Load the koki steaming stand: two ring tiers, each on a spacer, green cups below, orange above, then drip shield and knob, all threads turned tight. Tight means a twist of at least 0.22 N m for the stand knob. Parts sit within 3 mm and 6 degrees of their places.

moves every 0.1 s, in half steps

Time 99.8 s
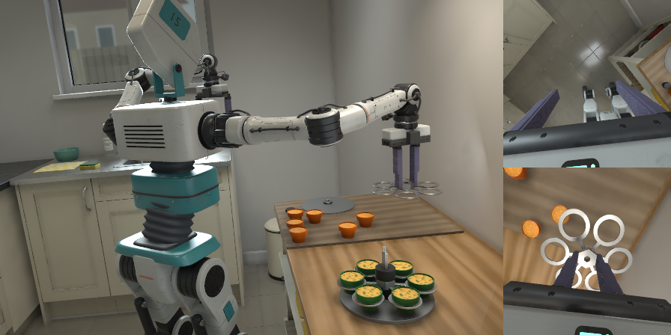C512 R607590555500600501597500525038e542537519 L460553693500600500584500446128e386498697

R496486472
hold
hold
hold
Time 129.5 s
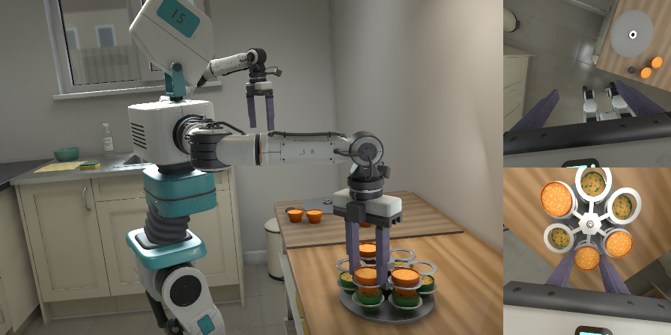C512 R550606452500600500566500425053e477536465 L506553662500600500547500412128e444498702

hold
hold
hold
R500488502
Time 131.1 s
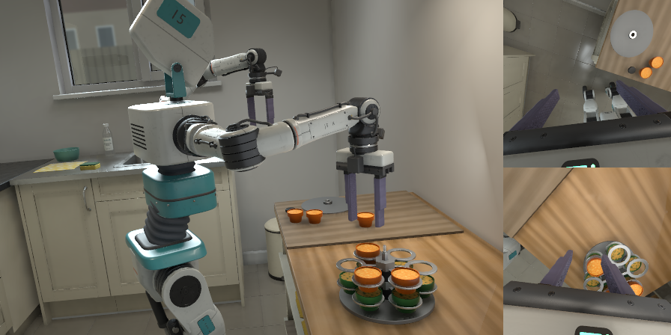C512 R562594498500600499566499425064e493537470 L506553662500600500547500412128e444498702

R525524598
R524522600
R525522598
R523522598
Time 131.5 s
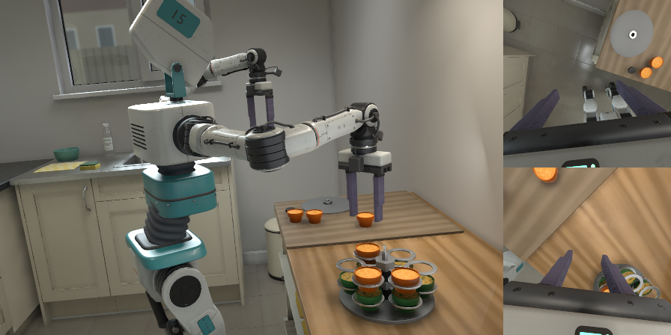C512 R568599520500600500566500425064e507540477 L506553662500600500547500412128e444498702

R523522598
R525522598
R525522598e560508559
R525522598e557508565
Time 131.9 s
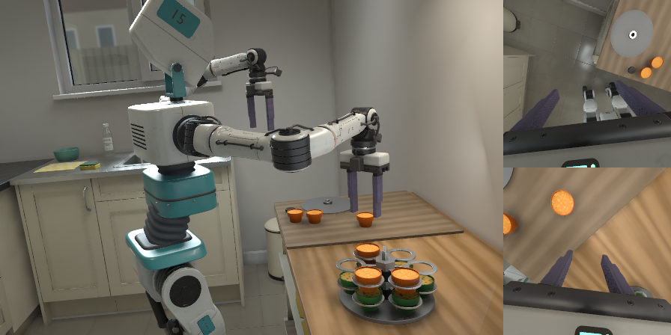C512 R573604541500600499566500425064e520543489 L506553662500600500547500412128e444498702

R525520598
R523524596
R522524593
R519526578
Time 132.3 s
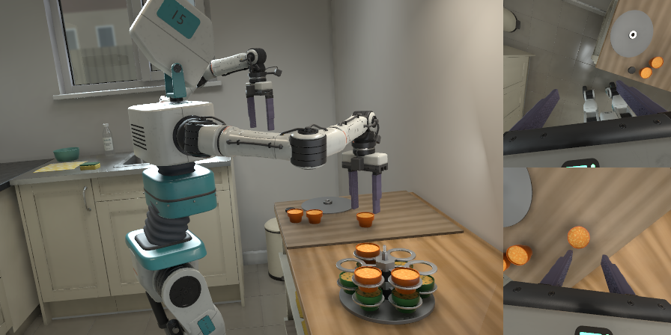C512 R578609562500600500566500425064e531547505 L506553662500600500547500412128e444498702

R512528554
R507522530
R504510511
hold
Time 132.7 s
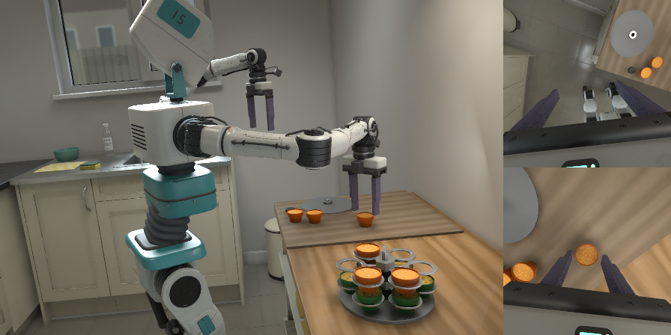C512 R580613570500600500566500425064e534549511 L506553662500600500547500412128e444498702

hold
hold
R500512502
R500524502
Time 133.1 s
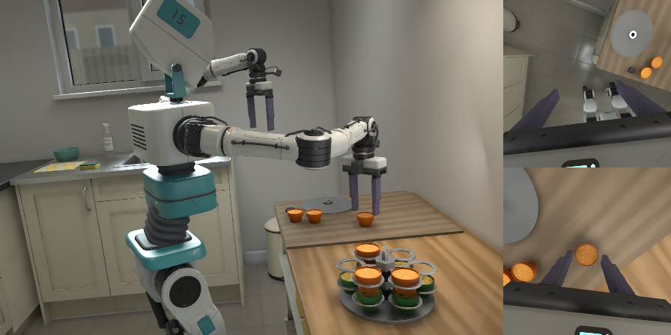C512 R580614570500600500566500425064e534549511 L506553662500600500547500412128e444498702

R500526500
R500520500
R500510500
hold
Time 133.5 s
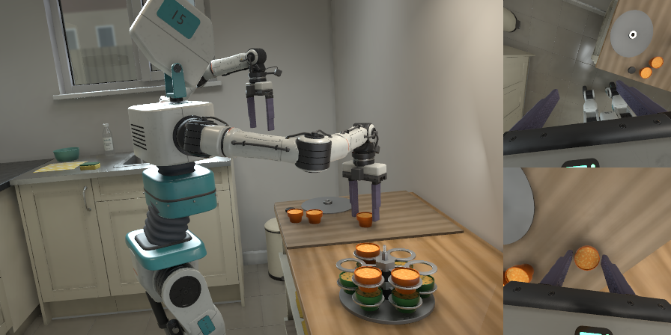C512 R580618570500600500566500425064e534551511 L506553662500600500547500412128e444498702

hold
R500500500500500500486
hold
hold
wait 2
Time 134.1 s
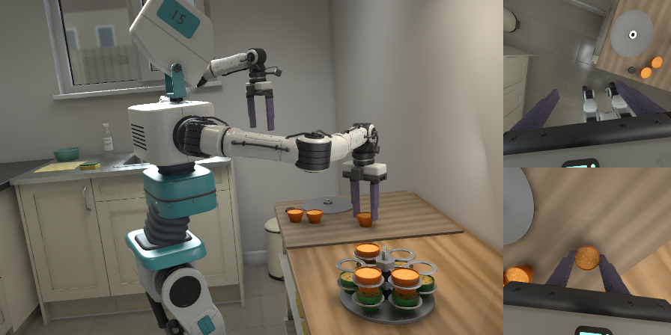C512 R580618570500600500566500425053e534551511 L506553662500600500547500412128e444498702

hold
R500492492
R499478479500500500496
R498468456
R498466430
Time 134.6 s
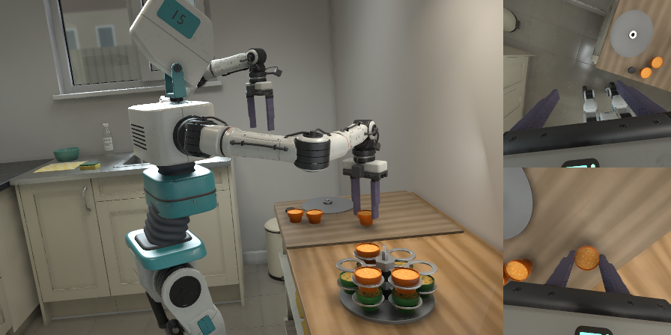C512 R580616567500600500566500425053e532549507 L506553662500600500547500412128e444498702

R496468411
R495472405
R496474403e462480442
R496476403e459480445
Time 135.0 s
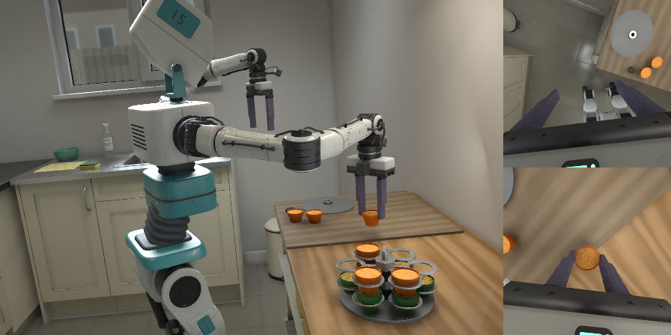C512 R579608546500600500566500425053e524545494 L506553662500600500547500412128e444498702

R498476403e458482449
R496476403
R496476403
R498476403
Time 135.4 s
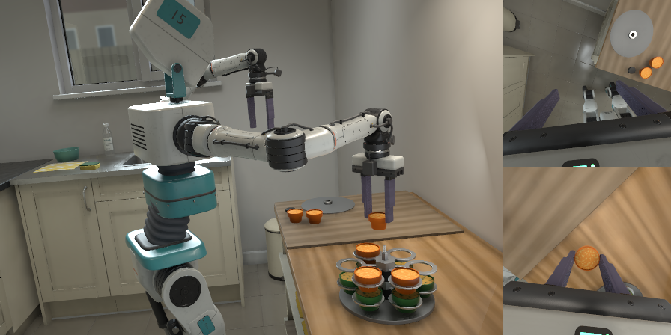C512 R578603524500600500566500425053e515542483 L506553662500600500547500412128e444498702

R496478401
R496478403
R496480403
R496484401
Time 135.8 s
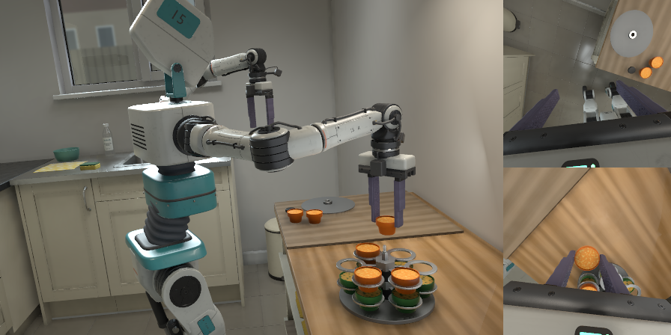C512 R577598503500600500566500425053e507540477 L506553662500600500547500412128e444498702

R498490401
R499494405
R498500419
R497504440
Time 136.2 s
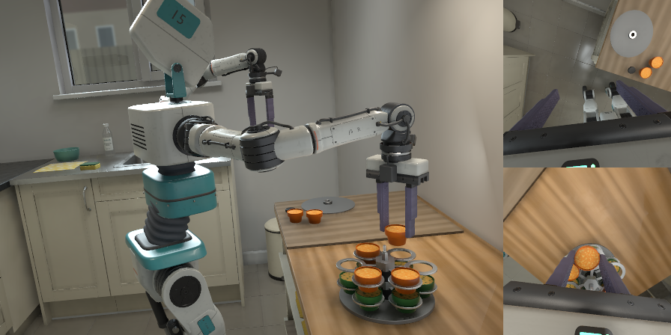C512 R576597483500600501566500425053e502539474 L506553662500600500547500412128e444498702

R498504463
R500502484
hold
hold
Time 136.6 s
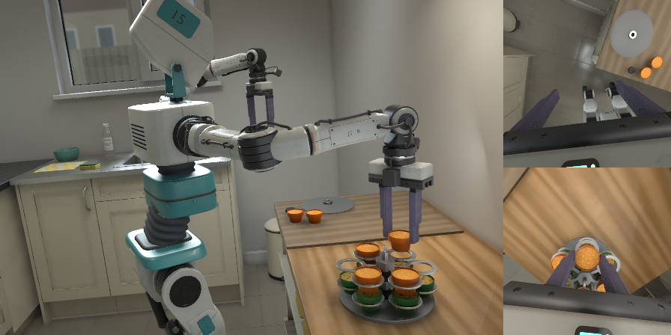C512 R576598478500600500566500425053e501539474 L506553662500600500547500412128e444498702

hold
hold
hold
R500500502
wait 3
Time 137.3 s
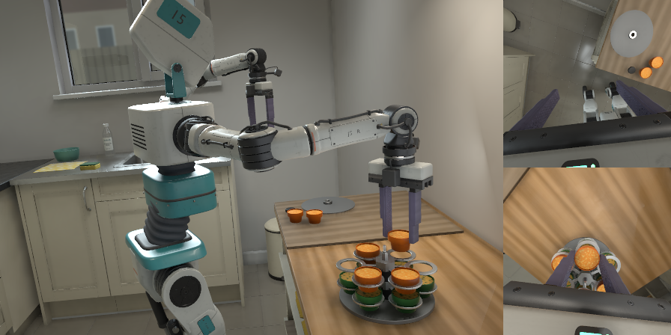C512 R576598478500600500566500425053e501539474 L506553662500600500547500412128e444498702

R498508500
R498518500
R500528500
R500534498
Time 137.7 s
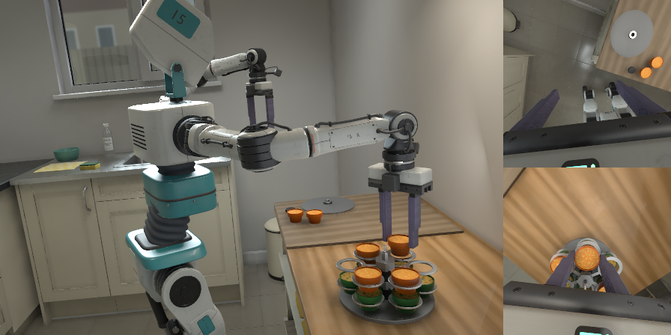C512 R576601478500600500566500425053e501539473 L506553662500600500547500412128e444498702

R500530498
R500522500500500500511
hold
hold
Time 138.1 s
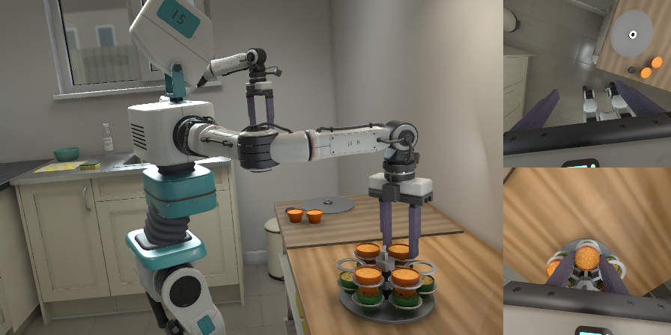C512 R576606478500600500566500425053e501539473 L506553662500600500547500412128e444498702

hold
hold
hold
R500496500
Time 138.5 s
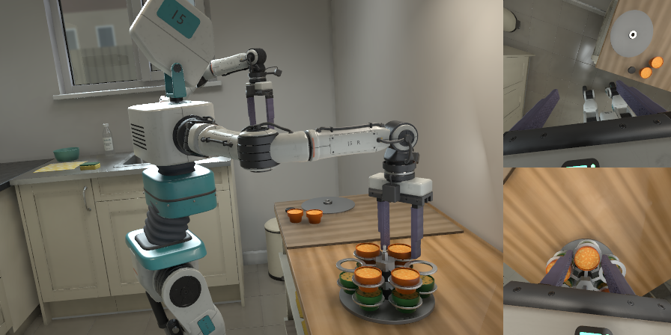C512 R576606478500600500566500425064e501539473 L506553662500600500547500412128e444498702

R500478502
R498458508
R489454537500502500500
R478462569500504500500
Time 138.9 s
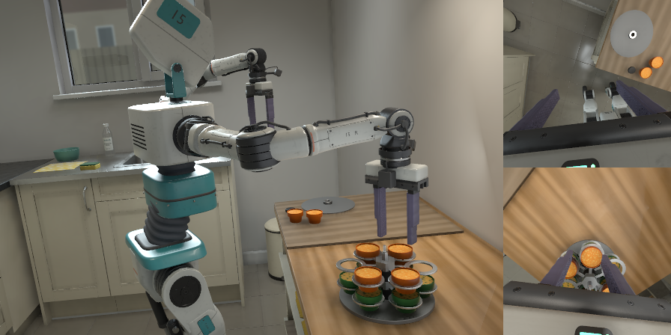C512 R575599481500600500565500424064e500538473 L506553662500600500547500412128e444498702

R471480590500506500500
R469496598500508500500
R468506601501508502500
R468512601501506502500
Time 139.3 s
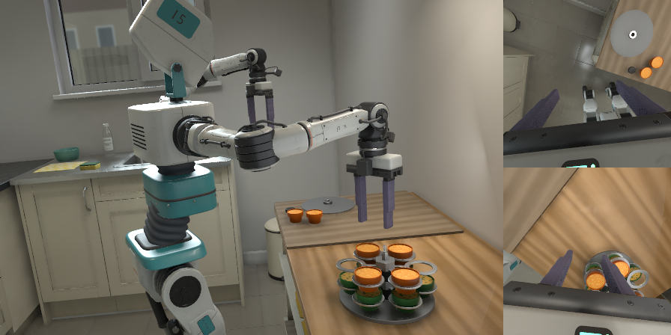C512 R568597505500600499561499421064e500538473 L506553662500600500547500412128e444498702

R468514601502506500500
R469514600502506500500
R469514600502508500500
R469514600502508500500
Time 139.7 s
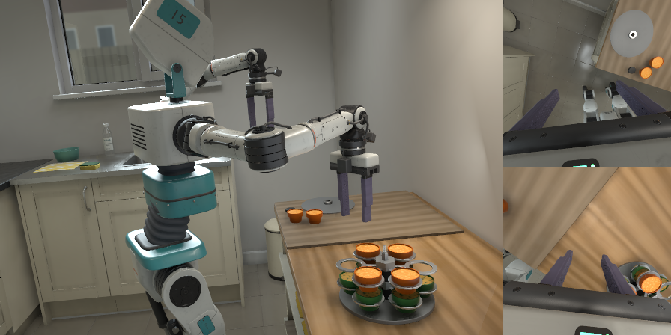C512 R561601526501600499557499418064e504540476 L506553662500600500547500412128e444498702

R469512600502506500500e541510526
R469512600501506502500e548508534
R471514600501506502500e550510540
R471514600502508500500e551512547
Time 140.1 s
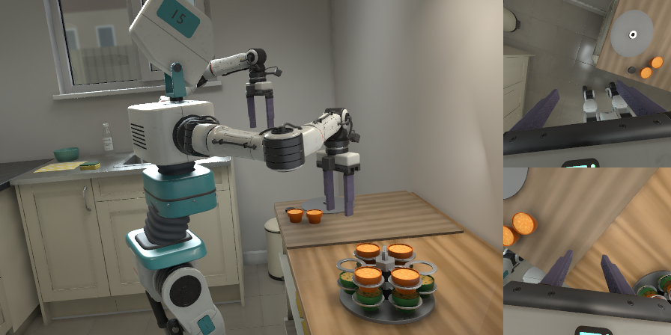C512 R555603548500600500553500415064e514542483 L506553662500600500547500412128e444498702

R469514600500508500500e552510551
R469512600500506500500e553514562
R469512598502506500500e550518567
R467516597502506500500e546516568
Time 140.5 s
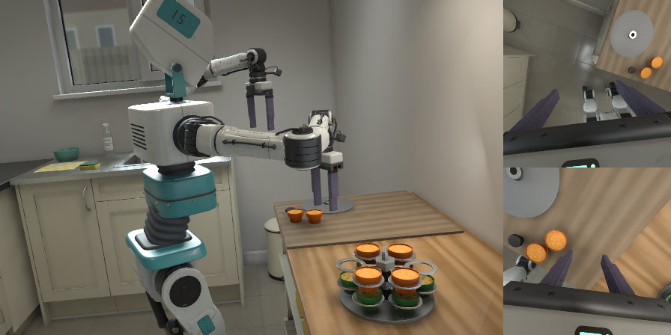C512 R548606570500600499548499412064e526545496 L506553662500600500547500412128e444498702

R470518596502506500500
R473520588502506500500
R479528565502506500500
R489532539
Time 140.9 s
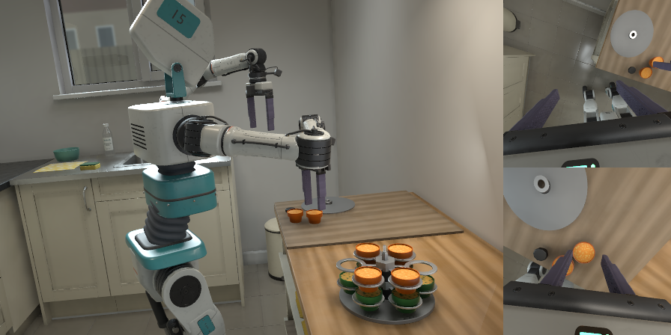C512 R543612586500600500544500410064e534549511 L506553662500600500547500412128e444498702

R494520515
R499506504
hold
R500500500500500500500
R500502500
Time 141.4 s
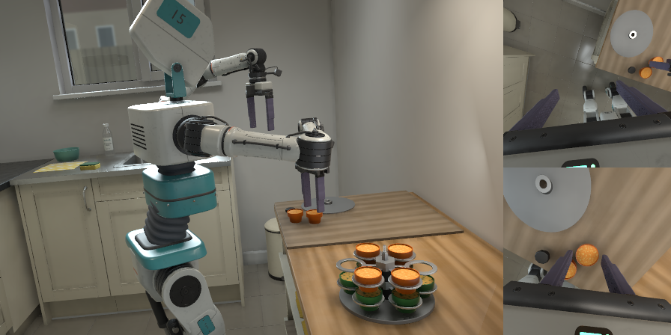C512 R542613588500600500544500410064e535550513 L506553662500600500547500412128e444498702

R500512500
R502522500
R502524500
R500520500
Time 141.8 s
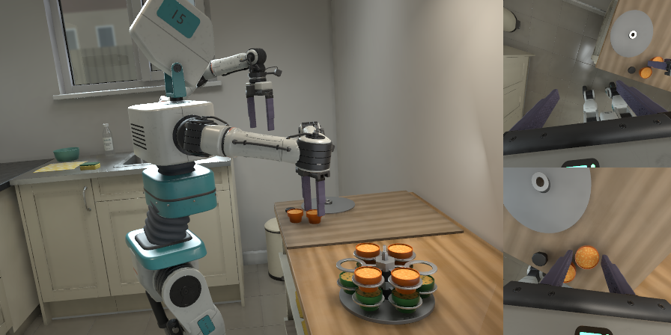C512 R543616588500600500544500410064e534552513 L506553662500600500547500412128e444498702

R500512500
R500504500
hold
R500500500500500500486
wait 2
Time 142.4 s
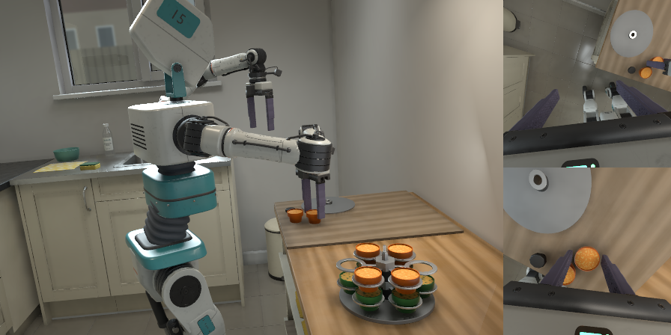C512 R543619588500600500544500410064e534552513 L506553662500600500547500412128e444498702

hold
hold
hold
R500496500
R500474498500500500496
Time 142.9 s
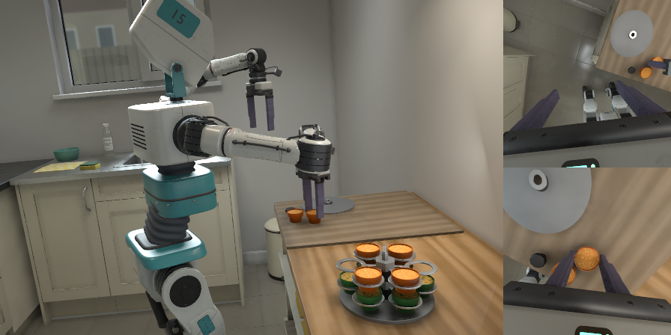C512 R543618588500600500544500410053e534552513 L506553662500600500547500412128e444498702

R502450492
R510438465500498500500
R519440437500494500500
R527454412500492500500
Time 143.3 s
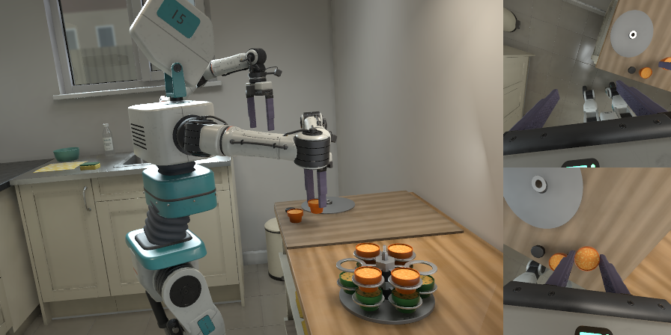C512 R545607580500600500546500411053e532547506 L506553662500600500547500412128e444498702

R532472399498492500500
R533482395498492501500
R531486394500492502500
R533486395500490500500
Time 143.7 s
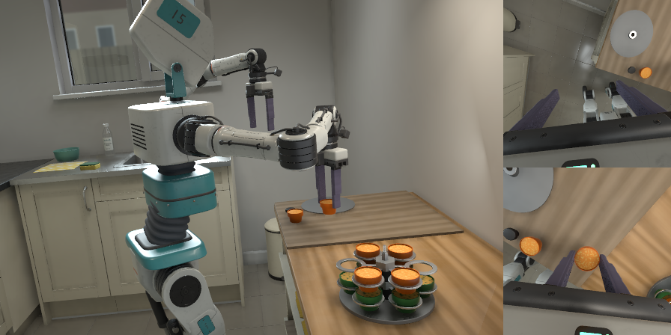C512 R551602558500600501551501414053e521544490 L506553662500600500547500412128e444498702

R533486395498490500500
R533486395498492500500
R532486397498492500500
R532486397498492500500
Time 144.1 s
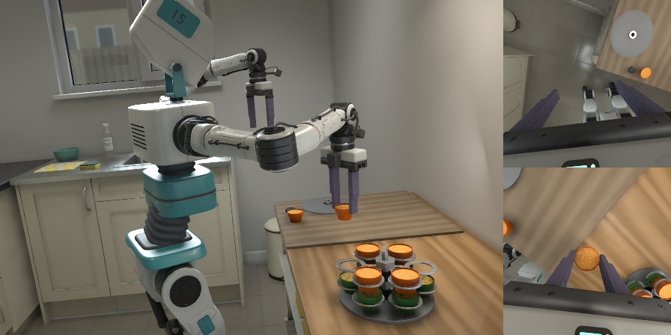C512 R557599538500600500556501417053e509541479 L506553662500600500547500412128e444498702

R533486395498490500500
R533486395500490498500
R533486395500492498500
R533488395498492500500
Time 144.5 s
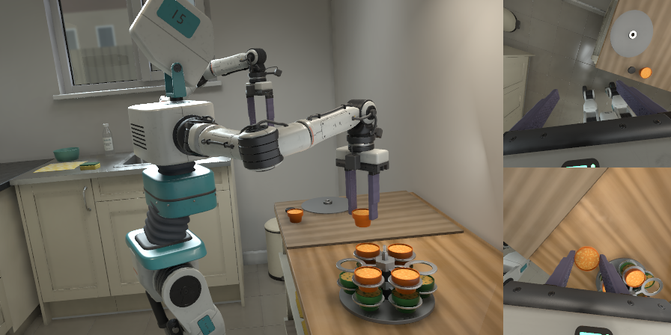C512 R565596512500600501562501422053e501538474 L506553662500600500547500412128e444498702

R533488395498490500500
R533490395498490500500
R533492395498492500500
R533496395499492498500
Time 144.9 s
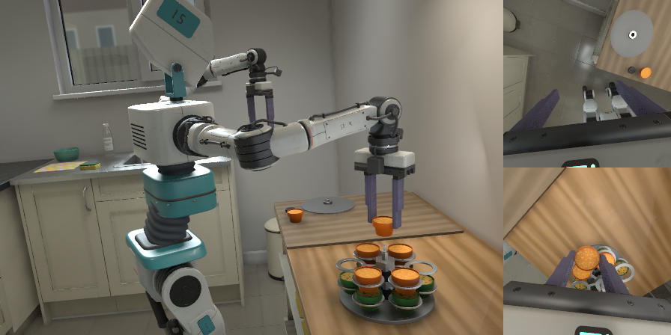C512 R572593488499600501567501426053e500538473 L506553662500600500547500412128e444498702

R535498395499490498500
R535502395496490499500
R533508403496492499500
R524518430498494500500
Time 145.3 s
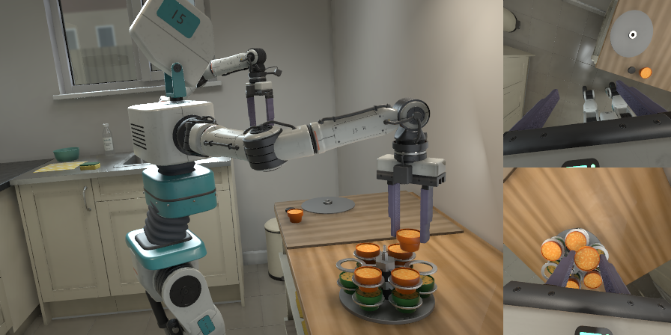C512 R578594466499600501572501431053e506539476 L506553662500600500547500412128e444498702

R516526458
R508518481497498497500
R503506495
hold
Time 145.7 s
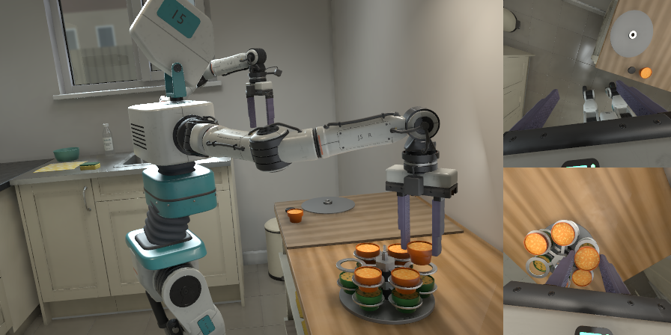C512 R580598460500600500573500432053e508540478 L506553662500600500547500412128e444498702

hold
R501508504
R503516505
R501528504
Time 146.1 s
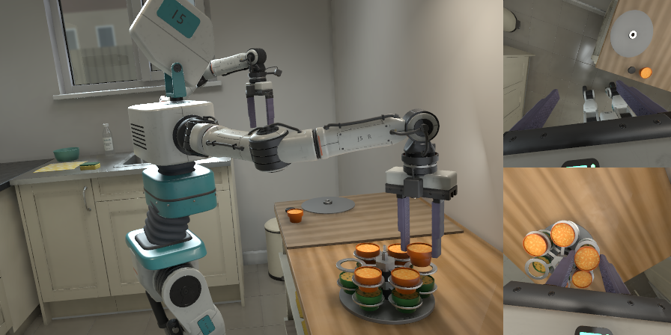C512 R581599461501600500573499432053e507540478 L506553662500600500547500412128e444498702

R501536502
R500532500
R500522500500500500511
R500510500
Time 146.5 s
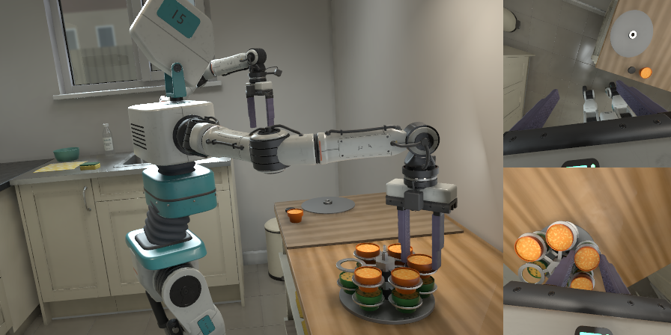C512 R581606461500600500573500432053e507541477 L506553662500600500547500412128e444498702

hold
hold
hold
hold
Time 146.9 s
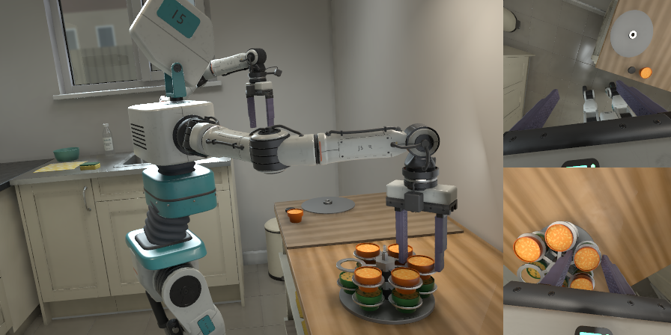C512 R581606461500600500573500432064e507541477 L506553662500600500547500412128e444498702

R500496500
R500476500
R496454507
R485452538
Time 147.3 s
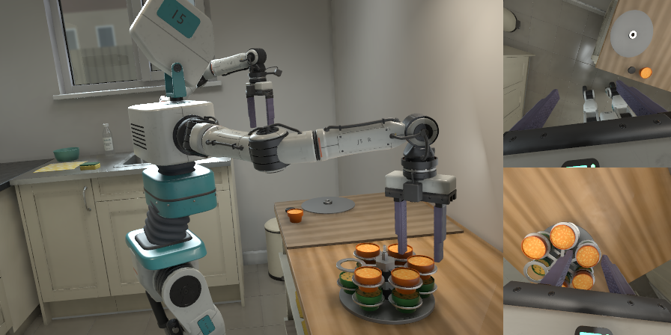C512 R580600463501600500573499432064e507540477 L506553662500600500547500412128e444498702

R472464569
R463482590
R457494599
R456502603
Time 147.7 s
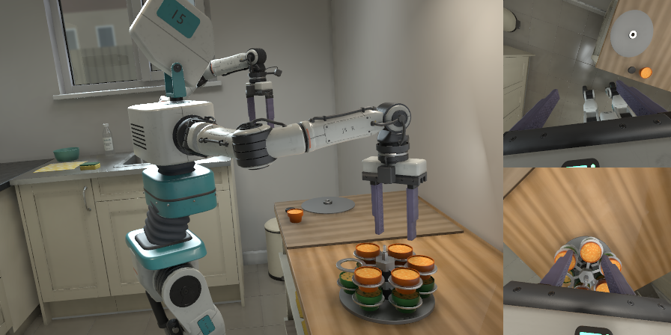C512 R572596482501600499573498432064e499537472 L506553662500600500547500412128e444498702

R458504603
R458506603
R458506603
R458510603
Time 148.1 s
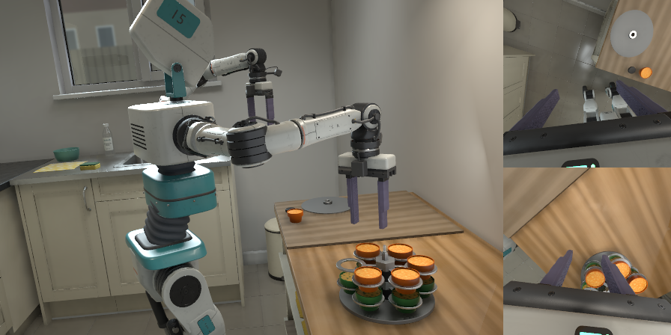C512 R564597501501600499573498432064e496535471 L506553662500600500547500412128e444498702

R458514603
R458514603
R458512601
R458514601
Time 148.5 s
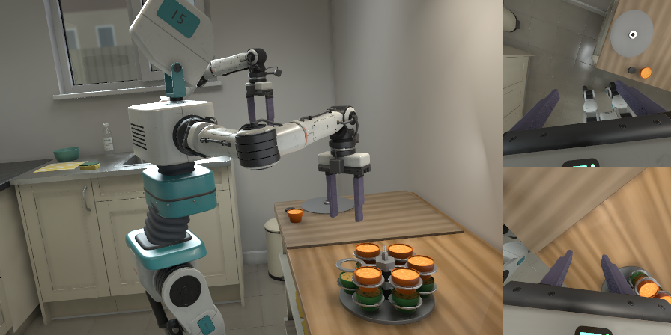C512 R555600524501600499573498432064e500537473 L506553662500600500547500412128e444498702

R460514602
R460514602
R459512599501500502500e555522537
R459512599
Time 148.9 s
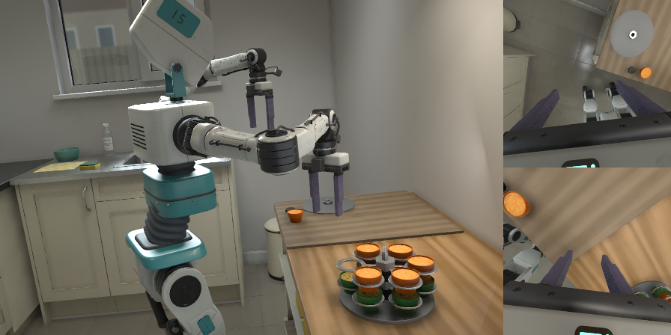C512 R546603548500600499573499432064e511543480 L506553662500600500547500412128e444498702

R460512602
R458514601
R459514599
R459514599
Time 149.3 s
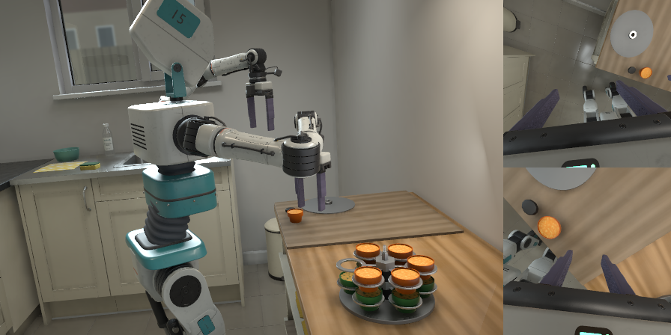C512 R537606570500600499573499432064e525549495 L506553662500600500547500412128e444498702

R459514599e551522590
R459514597
R463516590
R473526565
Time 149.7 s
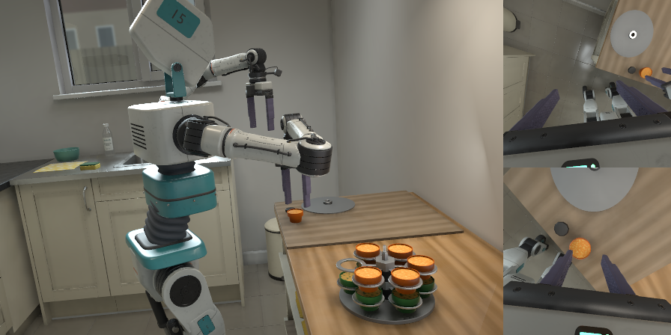C512 R529609589500600499573499432064e535554515 L506553662500600500547500412128e444498702

R485532538
R494522515
hold
hold
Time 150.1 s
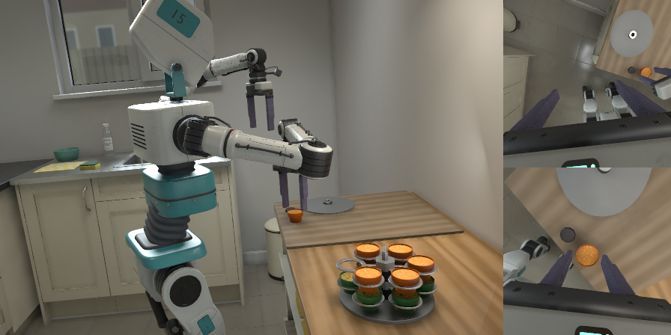C512 R527613594500600500573500432064e536557520 L506553662500600500547500412128e444498702

hold
hold
hold
R500512500
R500524498
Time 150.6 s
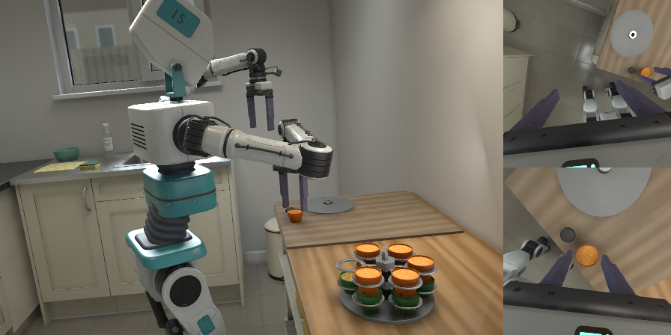C512 R527614594500600500573500432064e535558520 L506553662500600500547500412128e444498702

R500526498
R500520498
R500512500
hold
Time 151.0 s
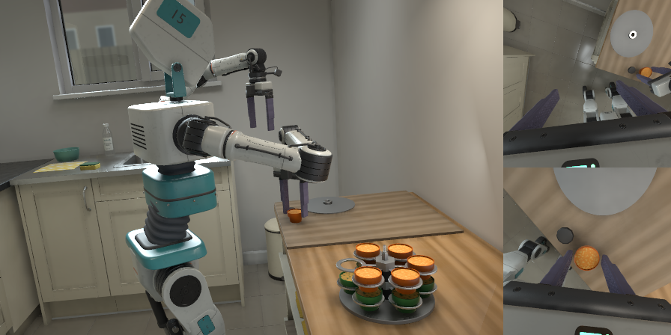C512 R527619593500600500573500432064e535559519 L506553662500600500547500412128e444498702

hold
R500500500500500500485
hold
hold
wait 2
